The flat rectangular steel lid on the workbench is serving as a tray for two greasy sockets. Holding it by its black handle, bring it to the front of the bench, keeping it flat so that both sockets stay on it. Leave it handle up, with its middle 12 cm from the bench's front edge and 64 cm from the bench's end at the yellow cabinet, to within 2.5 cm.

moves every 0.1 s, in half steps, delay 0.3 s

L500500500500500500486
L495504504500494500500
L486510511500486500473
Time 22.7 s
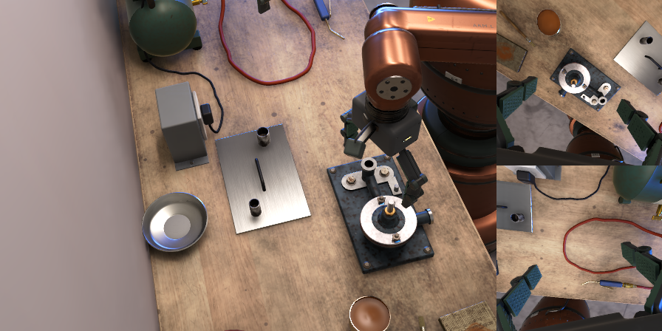C556 R468725514500600500444500583138e499682592 L526725390500600500444500583138e612676408

L468524527500474500500
R501498502 L446540541500464500473
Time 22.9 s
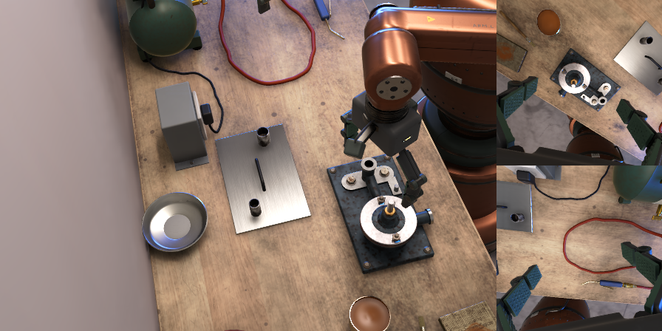C556 R468726514500600500444500583138e499682592 L526725390500600500444500583131e612676409

L427556556500456500500e441500528
L416564562500452500477e430502536
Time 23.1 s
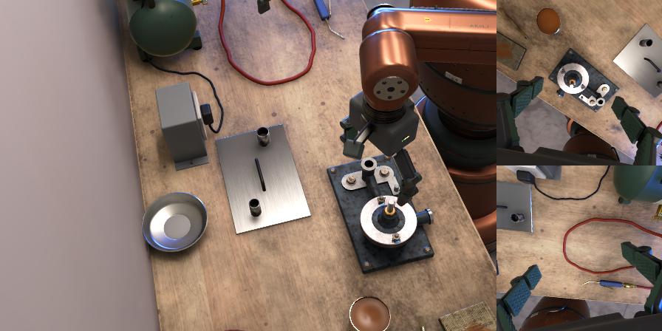C556 R468726514500600500444500583138e499682592 L524727391500600500438500579114e610676409

L413568567500452500500
L413566567498452501477
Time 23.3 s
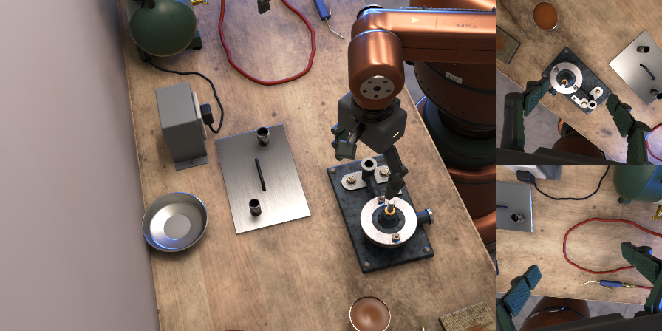C556 R468725514500600500444500583138e499682592 L518731396500600500429500570097e605676411

L411568568500452503500
L413568567500452503478e420520547
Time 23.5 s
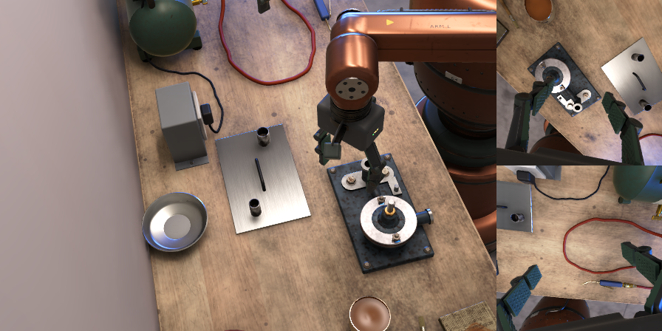C556 R468725514500600500444500583138e499682592 L511737402501600500419501559083e598677415

L413566567501452502500e415526553
L413566567501452502476e413532557
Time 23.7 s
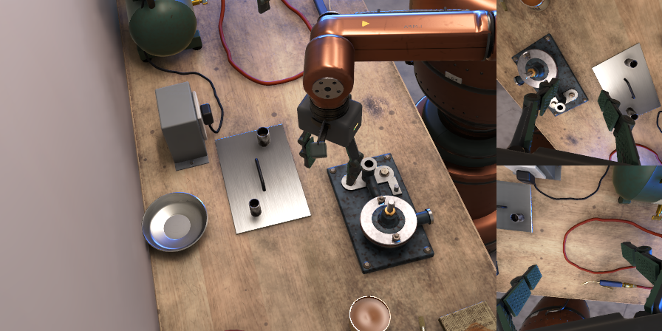C556 R468725514500600500444500583138e499682592 L503743408501600500411501546069e591678419

L410566567500452503500e414548546
L410568567500452503500e415560543
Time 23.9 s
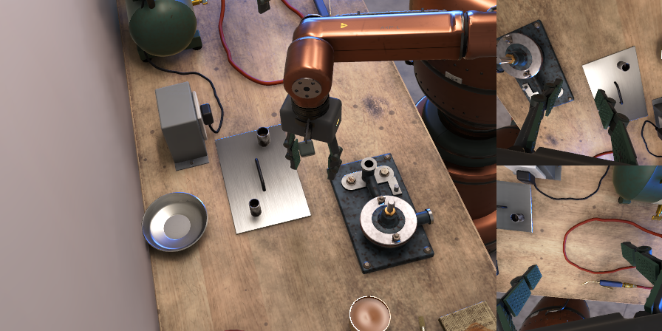C556 R468725514500600500444500583138e499682592 L495749414501600500406501533056e584680423

L413566564498452501500e419564552
L418564561498450501500
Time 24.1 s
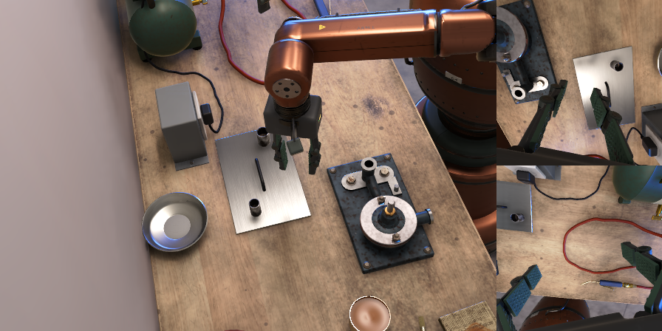C556 R468725514500600500444500583138e499682592 L487755420501600500402501518040e576684428

L432552552498456501500
L451538538500464503500
